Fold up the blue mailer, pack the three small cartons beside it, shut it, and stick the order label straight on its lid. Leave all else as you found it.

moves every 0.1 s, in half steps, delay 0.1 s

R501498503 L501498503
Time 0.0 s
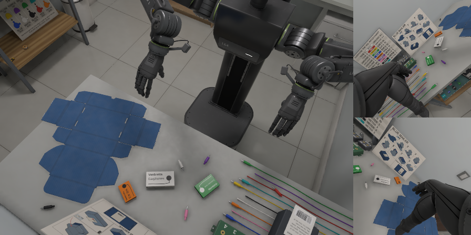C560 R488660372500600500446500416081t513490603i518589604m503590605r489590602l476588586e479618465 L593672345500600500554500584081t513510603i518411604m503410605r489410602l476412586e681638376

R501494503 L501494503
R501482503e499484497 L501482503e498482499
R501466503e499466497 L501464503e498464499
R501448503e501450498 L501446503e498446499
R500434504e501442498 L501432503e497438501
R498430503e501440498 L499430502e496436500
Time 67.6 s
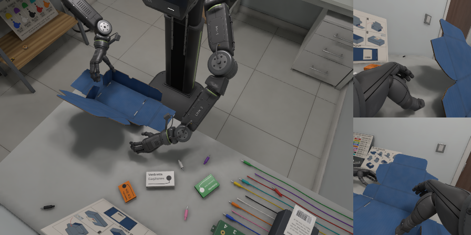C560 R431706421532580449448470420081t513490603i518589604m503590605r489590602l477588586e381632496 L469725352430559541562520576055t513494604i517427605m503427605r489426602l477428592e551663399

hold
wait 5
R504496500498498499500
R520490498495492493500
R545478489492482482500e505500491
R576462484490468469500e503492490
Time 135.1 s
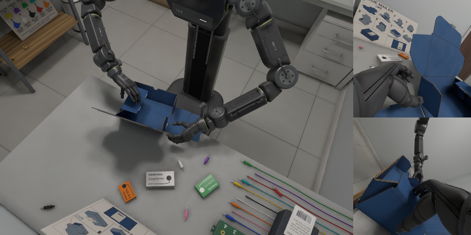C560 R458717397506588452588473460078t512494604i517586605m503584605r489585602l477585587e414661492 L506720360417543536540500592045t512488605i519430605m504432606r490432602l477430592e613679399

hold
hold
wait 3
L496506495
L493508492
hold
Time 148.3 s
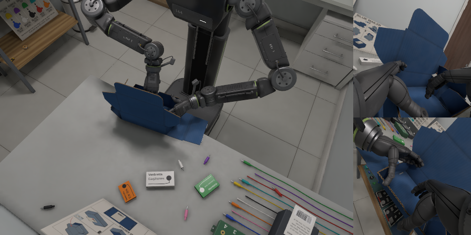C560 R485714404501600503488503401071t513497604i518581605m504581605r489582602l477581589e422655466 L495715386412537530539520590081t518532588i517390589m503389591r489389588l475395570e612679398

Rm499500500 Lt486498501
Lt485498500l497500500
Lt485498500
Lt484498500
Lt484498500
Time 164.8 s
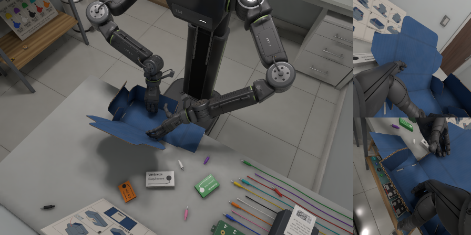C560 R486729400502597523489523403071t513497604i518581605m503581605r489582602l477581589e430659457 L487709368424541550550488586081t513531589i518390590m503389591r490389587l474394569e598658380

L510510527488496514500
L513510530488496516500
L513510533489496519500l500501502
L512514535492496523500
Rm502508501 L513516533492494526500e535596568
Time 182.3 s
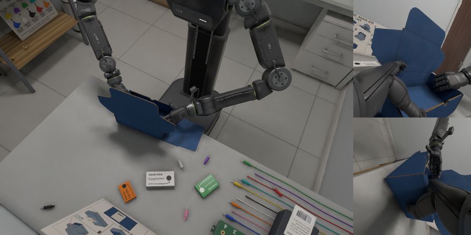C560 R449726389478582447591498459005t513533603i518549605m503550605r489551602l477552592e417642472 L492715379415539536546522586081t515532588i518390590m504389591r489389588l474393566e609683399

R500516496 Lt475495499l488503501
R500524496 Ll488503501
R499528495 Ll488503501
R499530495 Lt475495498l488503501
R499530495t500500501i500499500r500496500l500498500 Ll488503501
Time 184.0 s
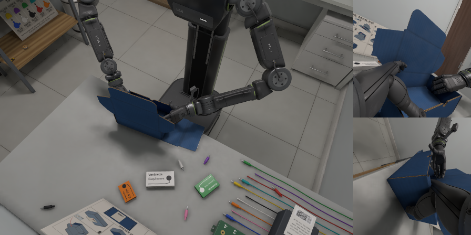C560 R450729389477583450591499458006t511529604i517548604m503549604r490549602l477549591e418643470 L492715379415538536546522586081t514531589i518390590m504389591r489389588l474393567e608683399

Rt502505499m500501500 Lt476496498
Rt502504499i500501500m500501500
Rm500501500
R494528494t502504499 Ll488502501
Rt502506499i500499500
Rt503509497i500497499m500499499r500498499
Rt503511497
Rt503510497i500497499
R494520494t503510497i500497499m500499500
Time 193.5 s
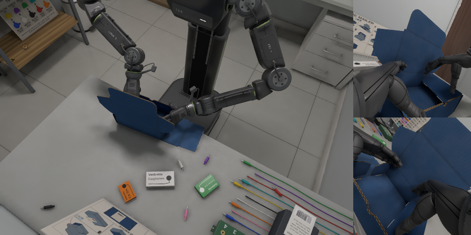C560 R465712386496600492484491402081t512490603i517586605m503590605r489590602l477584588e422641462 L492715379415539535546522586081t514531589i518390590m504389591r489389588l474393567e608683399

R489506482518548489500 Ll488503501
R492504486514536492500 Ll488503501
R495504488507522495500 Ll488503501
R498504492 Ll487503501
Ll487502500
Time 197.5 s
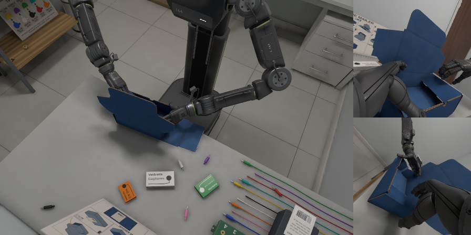C560 R450713394497593463581481445067t513500605i517579605m503580605r489580602l477578591e413650485 L492715379415539535546522586081t514531589i518390590m504389591r489389588l474393566e608683399

R518556464483474513500i500496500m500495500r500495500 Ll488503501
R516544477488488516500t500507500i500492500m500491500r500491500l499495501 Ll487503501
R511530485493498517500t500505500i500496500m500495500r500495500l500498499 Ll487503502
R504524489494502519500t500509500i500493500m500493500r500492500l500496499
R498528492493504524500t500510500i500490500m500495500r500495500l500495499e499466474
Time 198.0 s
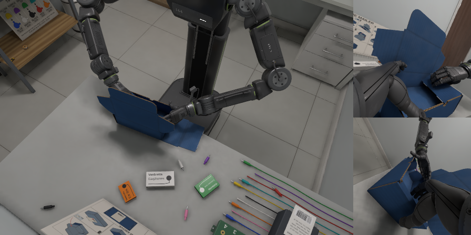C560 R453722388494588454590485459054t513506605i517573605m503572605r489572602l477569593e416657481 L492715379415539536546522586081t514531589i518390590m504389591r489389588l474393566e608683399

R492534493492504526500t500511500i500501500m500491500r500492500l499492499e500460472 Lt477494499
R487534495491504525500t500511500m500488500r500489500l499497500
R484530495491500520500t500505499i500497499m500499499r500496500l499500500
R486520496l500502500 Lt477494499
R486514496498498508500t500504499i500489499m500499499r500499500l500497500
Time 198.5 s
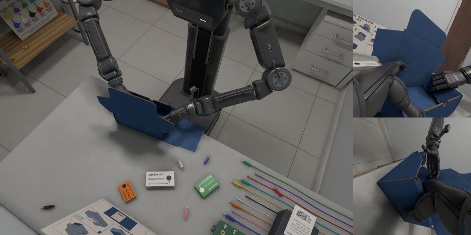C560 R451727388479583448590496457035t513519604i517569605m503564605r489561602l476564592e416650476 L492715379415539536546522586081t513532589i518390590m504389591r489389588l474393567e608683399

R488510497i500492500r500497500
R488506497501498503500 Ll488503502
Rt501504499i500493500m500497500r500497500l500498500 Ll488503502
R495500497t501505499i500493499m500496500r500497500l500497500 Ll487503502
Rt501507499i500492499m500496500r500497500
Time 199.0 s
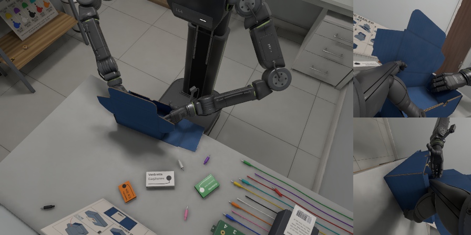C560 R449728389478582447591498459026t513524603i518562605m503562605r489559602l477560592e416651477 L492715379415539536546522586081t514532589i518390590m504389591r489389588l474393567e608683399

R499496495t500507499i500492499m500496500r500497499l500497500 Lt477494500
R499496495t500507498i500492498m500496499r500497499l500497500
R499496495t500507498i500491498m500495499l500497500
Rt500507498i499491498m500495499l500497500
R499502495t501508498
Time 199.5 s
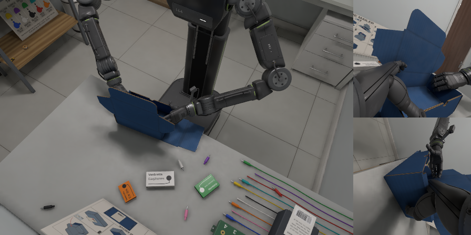C560 R449727389478582447591498459012t514531602i518555604m503556604r489556602l477556592e416651477 L492715379415539535546522586081t514531589i518390590m504389591r489389588l474393567e608683399

R499506495t501510497i499493499m500496500r500499500l500498500
R499508495t501511496i500492498m500496499r500498500l500498500
Rt501512495i500491498m500495499l500497500
R500508493t501514494i500490497m500494498 Lt477495498l487503502
R501510494t501513495m500495499r500498500
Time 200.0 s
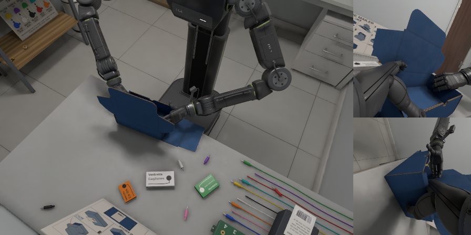C560 R449727389478582447591498459008t513533602i518553605m503553605r489554602l477553592e416651478 L492715379415539535546522586081t514531589i518390590m504389591r489389588l474393567e608683399

R501512494t501514494l501498499
R500512496t502516493i500491497m500495498r500498500l501497499 Ll488504502
Rr500498499l500498499 Lt477494499l488504502
Rt502514495i500493498m500496499l500499500 Ll488504502
Rt503520490i499490496m501495498r500497499 Lt476494499l488504502
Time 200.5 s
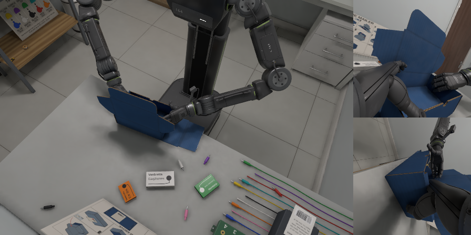C560 R449728389478582447591498459006t513533602i518551604m503552604r489552602l476551592e416652478 L492715379415539535546522586081t514532588i518390590m504389591r489389588l474393567e608683399

Rt504522489i499489496m501494498r501498500 Ll488504502
Rt504523488i499487495m501493497l501498500 Ll488504502
Rt504524488r501497499 Ll488504502
R501510494t504524487l501497499 Ll488504502
Rr500497499 Lt477494500l488504502
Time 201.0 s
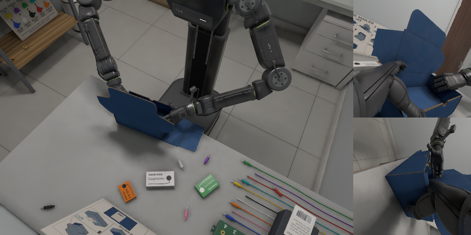C560 R449728389478582447591498459004t513534602i518550604m504551604r490552602l477551592e416652478 L492715379415539536546522586081t514531589i518390590m504389591r489389588l474393567e608683399

Rm500493497 Ll488504502
Rt505524487 Ll488504502
Ll488504502
Ll488504502
Ll488504502
R501514494 Ll488504502
R501520494 Lt477494498l488504502
R501526494
R501532494
R501536494t504524487i499486494l501498500 Lt478494499l489503502
R500538496 Ll489503502
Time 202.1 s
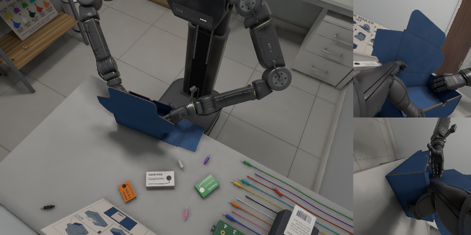C560 R449728389478582447591498458004t512534602i517549604m504550604r490551601l476551592e416653478 L492714379415539536546522586081t512531589i518390590m504389591r489389588l473393567e608683399

R499538495 Ll489503502
R499538495 Ll490503502
Lt480495499l490503502
Ll490503502
Lt480496499l490504502
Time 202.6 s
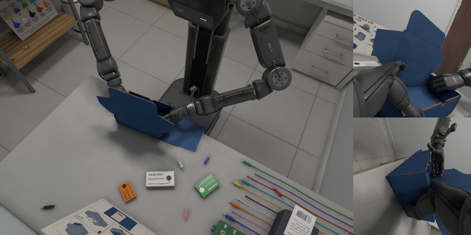C560 R449729389478582448591498458004t511533602i516549604m503550604r490551601l477551592e416653478 L492714379415539536546522586081t511531589i518390590m504389591r489389588l473393567e608683398

Ll491504502
Lt481496499
Ll491504503
hold
Lt481497498l492504505
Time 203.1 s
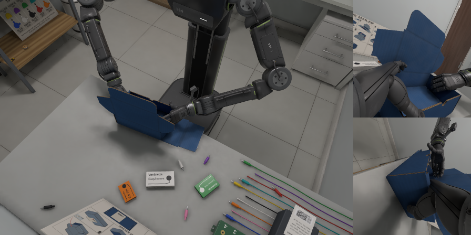C560 R449729389478583448591498458004t511533602i516549604m503550604r490551601l477551592e416654477 L492714379415539536546522586081t512531590i518390590m504389591r489389588l472393565e608683399

Rt504517493i501491497m500496499 Ll492504506
Rt501504499i500498500m500499500r500499500l500499500 Ll492505506
R499534495t500499500i500501500m500501500r500501500l500501500 Lt482497498l492505506
R499528495 Ll492505506
R499522495 Ll491505506
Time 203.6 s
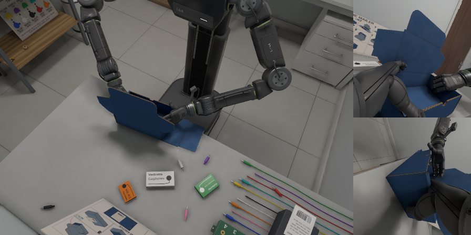C560 R449729389478583449591498458008t510530602i516550604m503551604r490552601l477552592e416654477 L492715379415539535546522586081t513531589i518390590m504389591r489389588l473393567e608683399

R498518496 Ll491505506
R496514495t503497502i501504501m500502501r500500501l500502500 Ll491505506
R496510495t503501501i501501501m500501501r500497501l500498500 Ll490505507
R497508494t503506499i501499500e499492497 Lt481497499
R499506495t501497501i501501501m500501501r500502500l500503500e499492497 Ll490506507
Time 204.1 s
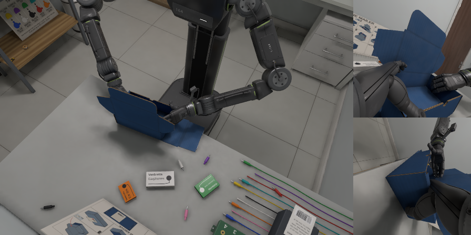C560 R449729389478583449591498458010t512529603i517552605m503552605r490551603l476551592e416653477 L492715379415539535546522586081t514531588i518390590m504389591r489389588l474394568e608683399

R499504495
R498500496t500495501r500503499
R498498496
Rt500499500i500499500
R499502495t500501500r500499500
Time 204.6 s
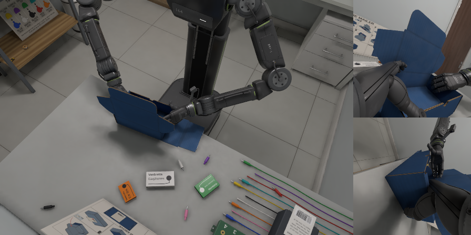C560 R449728389478582448591498459016t513525604i518554606m503554606r490554602l476555592e416651477 L492715379415539535546523586081t515531588i518390590m504389591r489389588l474394569e608683399

R499510495t500501500m500499499r500499500
R499516495
R499518495i500499499m500498499
R498520496
Rm500499500 Ll490506506
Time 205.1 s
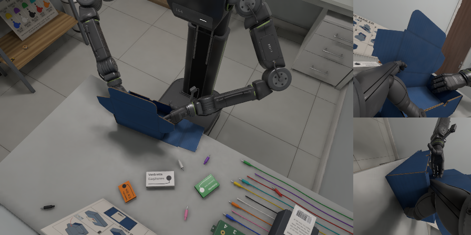C560 R449729388478582448591498459014t513526604i518553605m503553605r490553602l476556592e416652477 L492715379415539535546523586081t515531588i518390590m504389591r489389588l474394569e608683399

Rm500501500r500498500l500497500
Rt500505499i500498500m500499500r500495500l500494500
Rt501512497i499495499m500498500
Rt502517494i499492498m500496499r500498499l501500500
Rt502520492i499490496m500495498r500496499l501499500 Ll490505505
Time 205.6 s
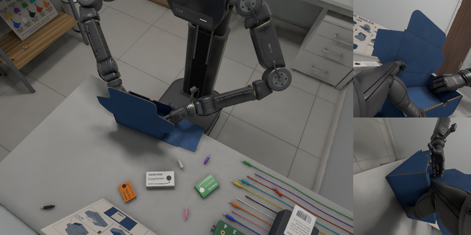C560 R449729388478583448591498458008t513530604i517550605m503551605r489551602l476551592e416653477 L492715379415539535546523586081t514531589i518390590m504389591r489389588l474394569e608683399

Rt502520491i500491496l501498499
Rt503523489i500489496m500495498r500496499
Rt503524488i500490496r501495498 Ll490505505
Rt503526487i499489496m501495498l500499500
Rt503526486i499489495
R499516497t503528485i499486494m501493497 Ll490508508
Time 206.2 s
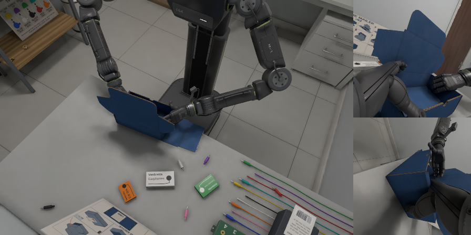C560 R449729388477583449591499458004t513532603i516548604m504549604r490550602l477550592e416652476 L492715379415539535546523586081t514531589i518390590m504389591r489389588l474394568e608683399

R499520497 Ll490506506
R499524497l500498499 Ll490509509
R499526497t504529484r500496499 Ll490506507
R498528496t503520491i501491496m500496498r500498499l500499500 Lt481497499l490510510
Rt501505499i501498500m500499500r500499500l500500501 Ll490508508
Rt501500500i500501500m500501500r500501500l500501500 Ll490509508
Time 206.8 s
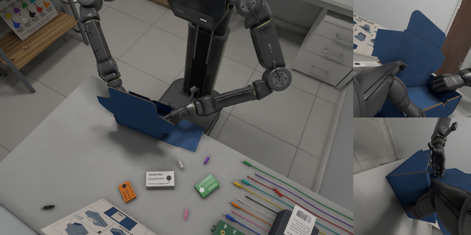C560 R449729388477583449591499458005t513531604i516548604m504549604r490549602l477550592e416652476 L492714379415539535546523586081t513531589i518390590m504389591r489389588l474396571e608683399

Rt500501500i499500500 Lt482497499l490508508
R497528498 Ll490508507
Rt500502499i500499500m500499500r500499500
Rt501503499 Ll490508507
Lt483497498
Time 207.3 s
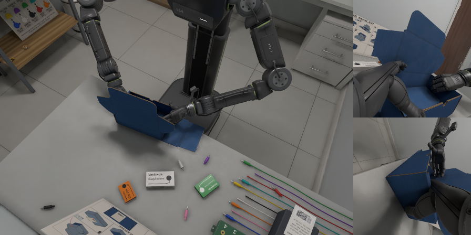C560 R449729388478583450591499458008t512529604i516549604m504550604r490550602l477551591e417653477 L492714379415539535546523586081t514531589i518390590m504389591r489389588l475397572e608683399

Rt501504499
Ri500498499
Rt501505498 Lt484497499
R495524497t502506498 Lt484497500l490507507
R495514497t502504499i501500500m500501500r500501500l500501500 Lt485497500
R497506498i502502501m499501501r500497500l500498500
R497498498t501507498i502499500m499500500 Lt485497500l490507506
R498494496t501513496i501495498m500497499r500498499 Lt485497500l490507506
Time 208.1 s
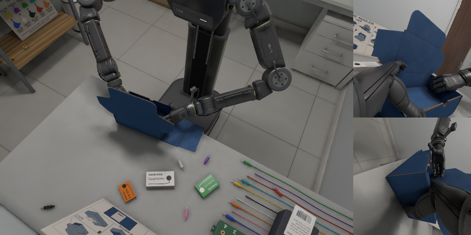C560 R449729388478583449591499458008t513529604i517550605m503551605r489550603l477550592e416652477 L492715378415539535546523586081t515532588i518390590m504389591r489389588l476398573e608683399

R498494496t502520492i500491497m500495498r501496498
Rt502518492r501495498
Rt501517493r500496499 Lt485497501l490506506
R499500497t501516494i499494498
R499508497t501514495
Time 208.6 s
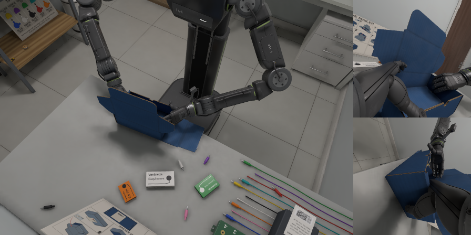C560 R449728388477583448591499458005t513531604i518548604m503549604r489550603l477550592e416651477 L492715378415539535546523586081t516531588i518390590m504389591r489389588l476398573e608683399

R499514497t500513495i500496498m500497499
R499520497t500511496i500496499m500498499
R499524497t500510496i500497499 Ll490506505
R499528497 Lt484497500
R498530499t501510497
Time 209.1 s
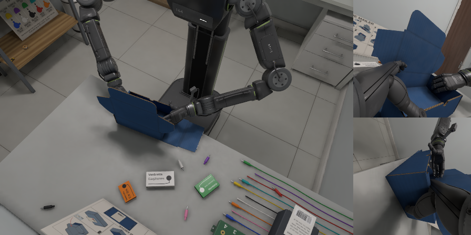C560 R449729388477583448591499458006t513530604i517548604m503549604r489549602l477549592e416653477 L492715379415539535546523586081t515531589i518390590m504389591r489389588l476398572e608683399

Rt501512496i500497499
R497528498t502514495i500496499m500498500 Ll490506506
hold
Ll491506506
Lt486498499l491507506
Rt502513496i500497499 Lt487498499
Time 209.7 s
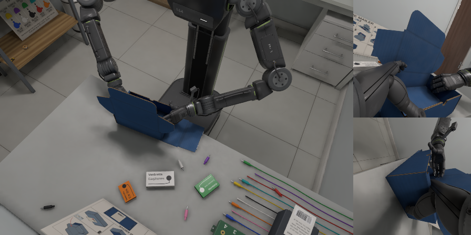C560 R449729388477583449591499458005t512530604i517548604m503549604r489549602l477549592e416653477 L492715379415538536546523586081t514531589i518390590m504389591r489389588l476398573e608683398

R497524498t502512496 L491514504508500502500
R497516498t502511496 L492512502511500504500t488498500
R497506498t502511497i500498499r501498499e498494499 L492508502515500506500
R497498498t502510497m501499499e496488502 L493506500518502508500t490498500
R499494497e497488501 L495504501521502507500
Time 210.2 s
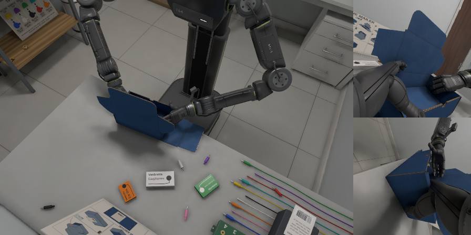C560 R449729388477583449591499458006t513531604i518548604m503549605r490549602l477549592e416651476 L492714379414536537546521587081t512531588i518390590m504389591r489389588l477399574e608682397

R499494497t501509497r500498499 Lt492499500
Rm500498499 Lt494499501l490505505
Rt500510497i500496499 Lt496499501
R502500501t500511496m500497499
R502506501 Lt498499500
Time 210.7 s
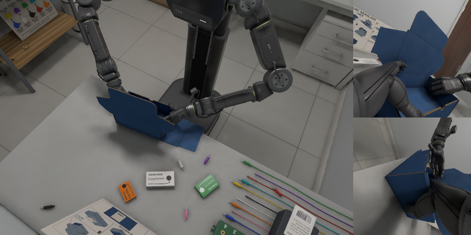C560 R449728388478583448591499459006t513530604i518548605m504549604r489550602l477550592e416650477 L491713378414532539546518587081t509531589i518390590m504389591r489389588l477400575e608679396

R502514501 Lt498500500l490504503
R502518501t500510497 Lt499500500
R501524503t500509497i499497499m500498500 Lt501500500l490503503
R501526503
R499528502t501509497i500498499r500499500 Lt501500500
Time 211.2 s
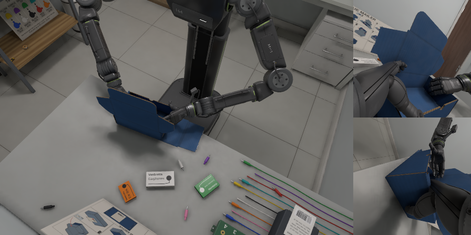C560 R449729388478583448591498458006t512530604i517548604m504549605r489549602l477549592e416652477 L491713379414532539546518587081t511531589i518390590m504389591r489389588l477399574e607679395

R499528502m500499499 Lt501500500
Rt502508498i500499500 Lt502501500
Rt502509498
Rt502510497i500498500r500498499
Ri500498499
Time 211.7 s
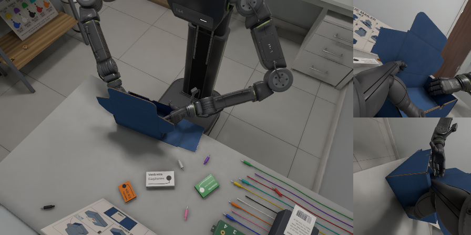C560 R449729388478583449591499458006t512530604i518548604m504549604r489549602l477549592e416652477 L492713379413532539546518587081t513532589i518390590m504389591r489389588l476398574e607679395

Rt502509497 Ll491504504
R499522502t501506498i500499499r500499500 L495510501
R499514502t500501500i500500501m500499500r501500500 L494508499512500500500
R499504502t500499500i500501500m500501500r500501500l500501500 L494506499513500501500l491504504
R499496502t500498500i500502500m500502500r500502500l500502500 L495506497515500502500
R499490502t500498500i500503500m500503500r500503500l500503500 L496506500
Rt500497500i500503500m500503500r500503500l500504500 L497506501l490503502
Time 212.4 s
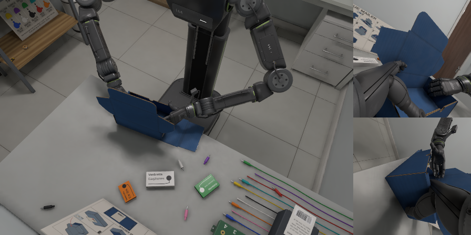C560 R449729388478583449591499458011t511527604i518551605m504551605r489551602l477551592e416651477 L491713378413530540546516587081t513532589i518390590m504389591r489389588l477400575e607678394

Rm500502500 Ll490502501
R502496501i500501500m500501500 L500508504509500501500l490501501
hold
Ri500499500 Ll490501501
hold
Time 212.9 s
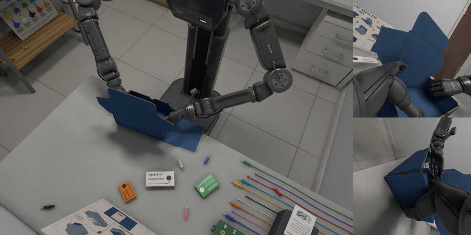C560 R449728388478582448591498459016t511525604i518554605m504554605r489553602l477554592e416651477 L491712378413529540545516588081t513532589i518390590m504390591r489389588l477400575e607678394

Rt501503500i500501500m500497500r500498500l500499500 L499508502
Rt502505499i500498499m500499500r500495500l500496500
Rt502513496i499493498m500497499
Rt503519493i499489497m500495498r501496499
Rm500496498r501495498
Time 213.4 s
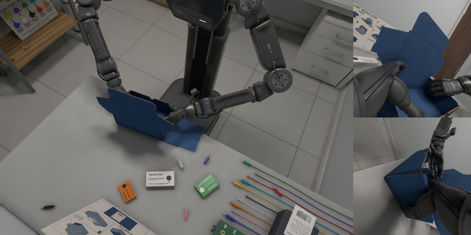C560 R449728388478582448591498459006t513531603i517549604m504551604r489550603l477551592e416651477 L491712378413529540545516588081t513532589i518390590m504390591r489389588l477400574e607678394

Rt502515494i500494498m500497499l501499500
Rt502520492i500491497m500496499r500495498l501498500
Rt502522489i500490496m500496498
R501502498m500495498l500498499
Rt502521491i500491497
R501504498t502519492m500496499
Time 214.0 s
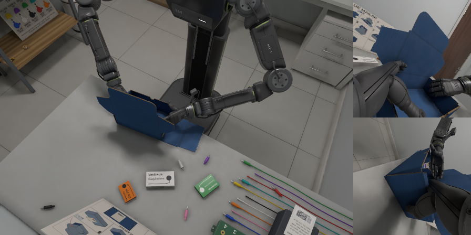C560 R449728388478582448591498459004t513532603i518548604m504550604r489550602l477550592e416651477 L491712378413529540545516588081t513532589i518390590m504390591r489389588l477400574e607678394

R501510498t502518492i499492497r501496499l500499500
R501516498t502517493i499493497m500497499 Ll490502502
R500522500t501515494i499495498m500498499r501497499
R500528500t501514495
R500532500r500497499
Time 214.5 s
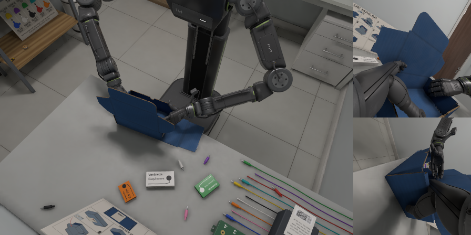C560 R449728388478582447591498459004t512532603i517548604m503549604r490550602l477550592e416652478 L491712378413529540545516588081t513532589i518390590m504390591r489389588l477400574e607678394

R501532498i500494498r500498499
Rt504515494
Rt504516494i500494498
hold
Rt504517493i500493498m500497499 Ll491503503
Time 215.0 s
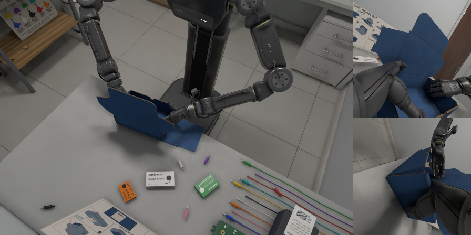C560 R449729388478583449591498458004t510531603i518547604m503549604r489549602l477550592e416653477 L491712378413529540545516588081t513532589i518390590m504390591r489389588l476400574e607678394

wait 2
R500518500t503512496i500496498m500499499r500499500
R500508500t501503500i500499500m500499500e499496497
R498500499t500499500i500501500m500501500r500501500l500501500 L496508500504500500500
R498492499t500499500i500501500m500502500r500502500l500502500 L497506498
Rt500498500i500502500m500503500r500503500l500503500 L497504498503500502500
R500494500 L497504498502500501500
